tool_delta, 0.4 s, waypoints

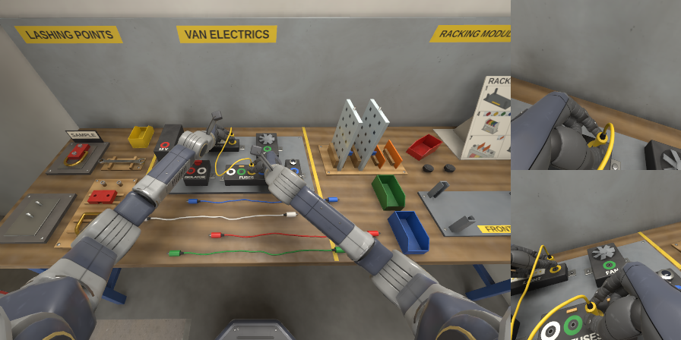R -9 533 481, -62 69 36, 48 -2 87, 2, tips 15 36 125, 15 62 127, 7 45 63, -10 43 57, -22 42 51. L -95 543 647, 64 66 40, 51 2 -86, 3, tips 15 -34 125, 16 -60 126, 7 -45 63, -10 -43 57, -21 -42 52. Base. Head 0 49. Camera 613, 0 75 66, 100 0 0

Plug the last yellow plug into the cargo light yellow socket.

R495499504500500500498t501512496i502486496m500500500r500500500l500500500 L495501504500500500497t501490497i502510497m500500500r500500499l500500500 B500500500 E500500
